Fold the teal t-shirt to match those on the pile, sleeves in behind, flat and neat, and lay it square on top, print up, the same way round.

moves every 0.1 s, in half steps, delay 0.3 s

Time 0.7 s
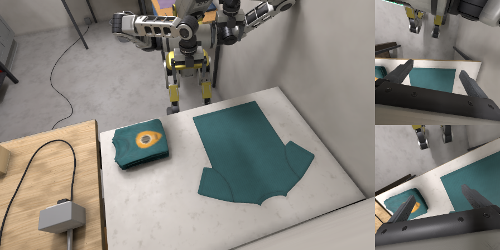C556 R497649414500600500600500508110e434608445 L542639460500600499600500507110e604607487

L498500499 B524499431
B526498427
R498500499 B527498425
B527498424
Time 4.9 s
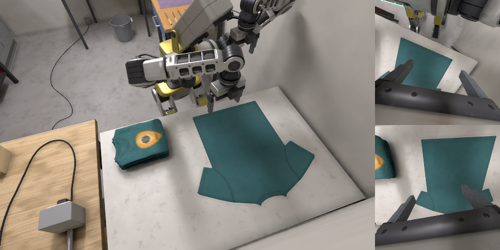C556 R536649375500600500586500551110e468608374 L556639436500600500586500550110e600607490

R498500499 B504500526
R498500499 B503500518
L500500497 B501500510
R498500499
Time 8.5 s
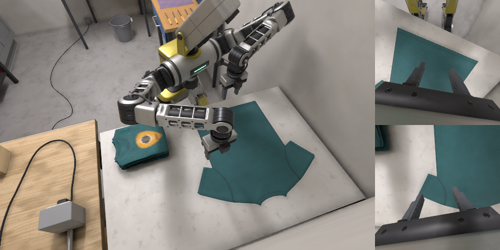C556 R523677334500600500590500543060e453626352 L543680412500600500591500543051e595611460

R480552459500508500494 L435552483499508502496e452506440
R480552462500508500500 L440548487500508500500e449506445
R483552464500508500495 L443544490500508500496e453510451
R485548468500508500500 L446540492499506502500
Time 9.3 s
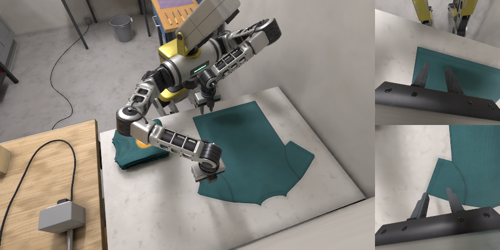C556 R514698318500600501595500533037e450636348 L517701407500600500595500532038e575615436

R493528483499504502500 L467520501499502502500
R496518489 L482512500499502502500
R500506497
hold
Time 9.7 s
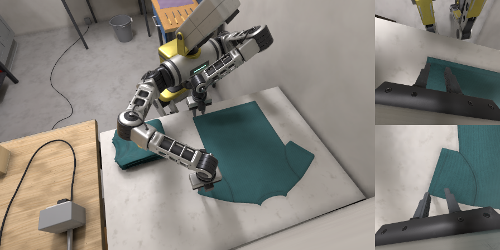C556 R512706314500600500596500529034e450640347 L509706407500600500596500529034e568617431

hold
R500504500 L500504500
R501508498 L501508498
R501512498501500498500 L503514500
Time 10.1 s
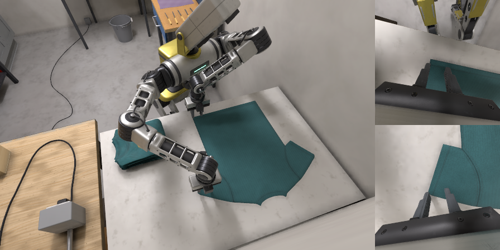C556 R512707313500600500596500529034e450640347 L508707407500600500596500529034e567618430

R500516500 L503516500
R498518499 L501516498
R500516497 L503516497
R501512498 L503514497
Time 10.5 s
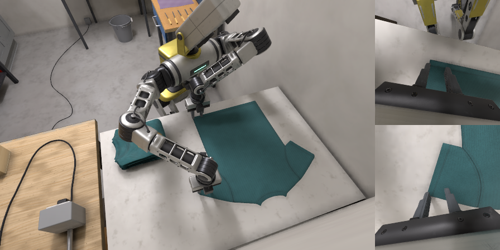C556 R513709313500600500596500529034e450641347 L508709407499600500596501529034e567619430

R500510500 L503512500
R500506500 L500506500
Le492494501
hold
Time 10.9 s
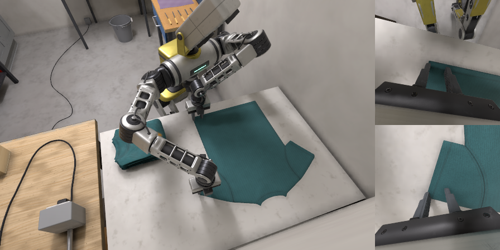C556 R513712313500600500596500529034e450642346 L509712406499600500596501529034e567620429

hold
R500502500 L500502500500500500500
R500502500
R500504500
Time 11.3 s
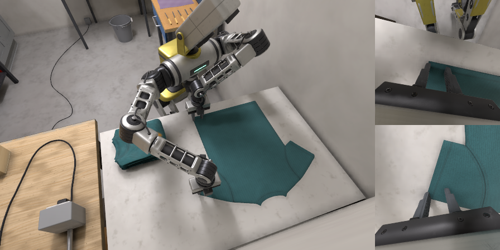C556 R513712313500600500596500529034e450642346 L509713406500600500596500529034e566619429

L500504500
R500506500
L500504500
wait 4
L500506500500500500500
L500504500
hold
hold
hold
L500506500
R500506500500500500496 L502506501500500500496
R503506500 L503504500
R504506501500500500490 L504504501500500500496
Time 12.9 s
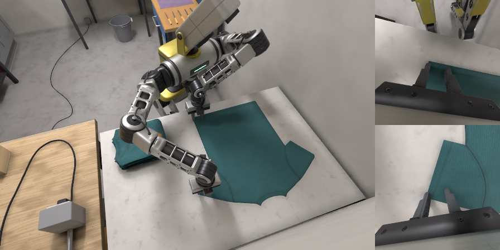C556 R513713313500600500596500529034e451643346 L509713406500600500596500529034e565619429

R504506501
R504506501500500500497 L504506501502500501496
R506506502 L506506502
R506506502500500500497 L506504502500500500496
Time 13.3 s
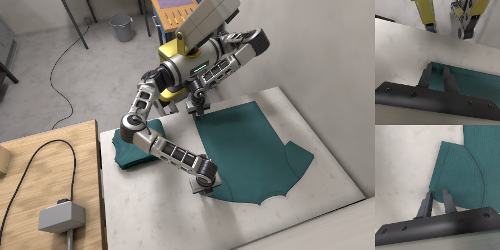C556 R513713313500600500596500529024e451642346 L509713407501600500596499529026e566619429

R506508502 L507506501
R506506502501500498496 L507506501500500500496
R509506502
R506506502500498500496 L506506502500500500497
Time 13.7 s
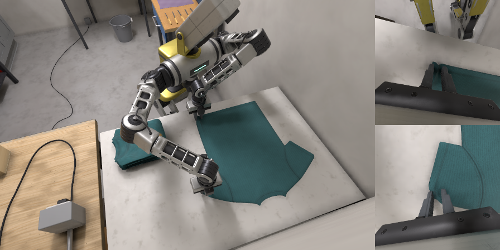C556 R514713313500600500596500528019e451642346 L510713407500600500596500529018e567619429

R506506502 L509506502
R506506502500500500497 L507506501500500500497
R509506502 L509506502
R506506502501500498497 L506506502501500498497
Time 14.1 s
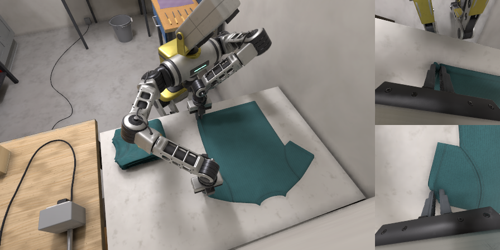C556 R515713313500600500596500529011e452642346 L511713407500600500596500529011e568619430

R506508502 L507508501
L506508502
L506508502500500500500
R504506501
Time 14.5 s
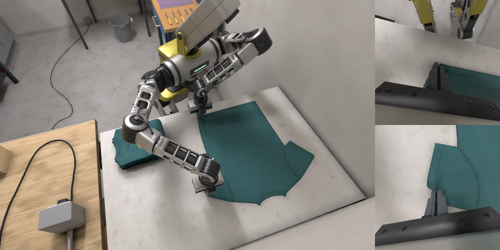C556 R515713314501600500596499529002e453642346 L511713407500600500596500529004e568619430

L504508501501500498490
hold
hold
R502508501
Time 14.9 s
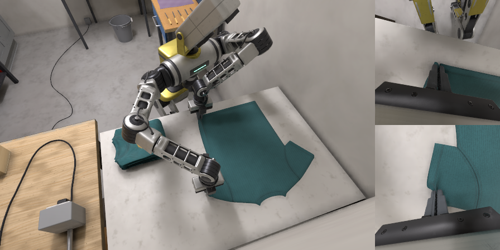C556 R516713314501600500596499529002e453642346 L511713407499600500596501529003e568619430

L504506501
R502506501
L504508501
hold
hold
hold
hold
hold
L504506501
hold
L504508501
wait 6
L504506501
hold
L504508501
hold
hold
hold
R502508501
hold
R502506501
hold
L504506501
hold
L504508501
hold
hold
hold
R502508501
hold
R502506501
hold
hold
L504506501
hold
L504508501
hold
hold
hold
R502508501
hold
hold
R504498501 L504504501
R506490502 L506500502
R509480502 L506496502500500500500
R509474502 L504494501
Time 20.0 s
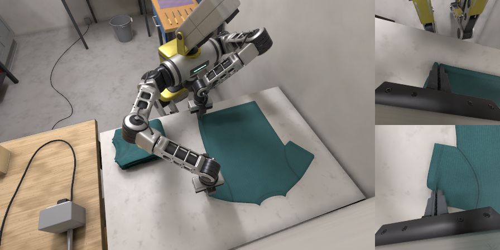C556 R516713314501600500596499529002e453642346 L512713407500600500596500529003e569619430

R509472502 L503490500499500502500
R510472504499500502500 L503488500
R515470505497500500500 L504488501500500503500
R517470504 L504488501499500504500
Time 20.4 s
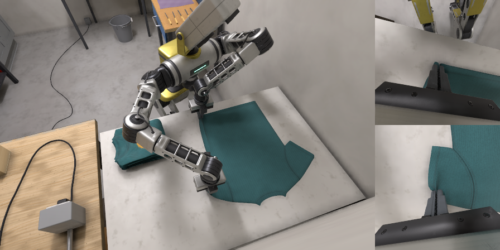C556 R517708314501600500596499529002e454641347 L513712408500600500596500529003e570618431

R517468504498500499500 L506488502499500504500
R519468506497500500500 L506488502499500504500
R525468508 L507488504499500504500
R527468508496500499500 L509488502498500506500
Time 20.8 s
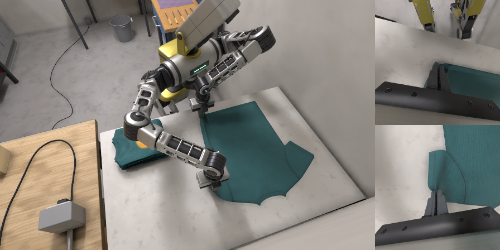C556 R520702315501600499596499529002e456638347 L513709408497600499596503529003e573618433

R529466509 L510486504498500506500
R532468509496500499500 L510486504498500509500
R536470510494500498500 L510488504498500509500
R539472513494500498500 L512490505498500509500
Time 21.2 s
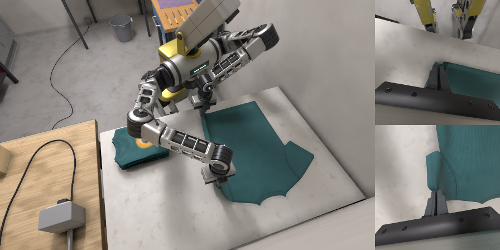C556 R526695317501600496596500529002e460635348 L515706408494600498596506529003e577617436

R542474513494500498500 L512490505496500510500
R545478512494500498500e538482512 L515490505496500510500
R546482514494500498500 L515492505498500511500
R546484514493500499500 L515492505498500511500
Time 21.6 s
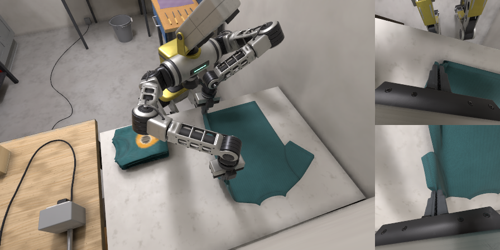C556 R534688319503600492596500529002e466632349 L518703409488599496595513529003e584617440

R548488515493500499500 L516494506495500512500
R549492516494500498500 L516496506495500512500
R551496515493500496500 L516498506498500511500
R551500515491500498500 L517498504498500511500
